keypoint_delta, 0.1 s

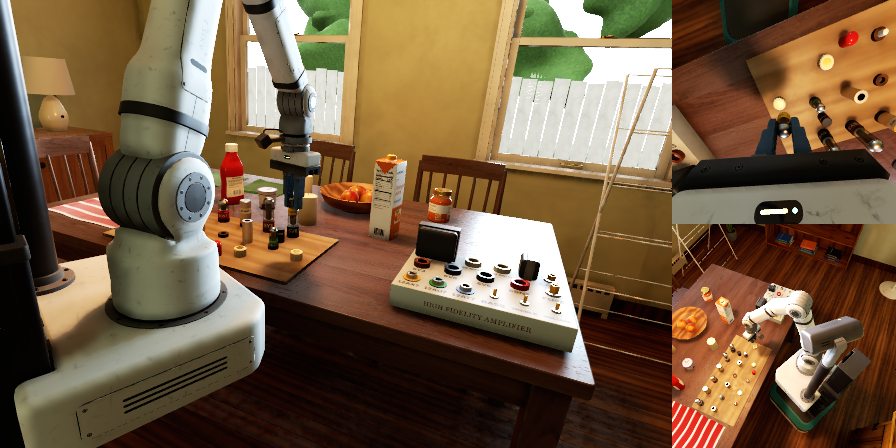R -83 252 873, -1 100 0, -78 -1 62, 19. Base. Camera 400, 2 32 95, 100 -6 0

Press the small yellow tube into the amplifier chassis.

R547500471488500510517501486 B500500500
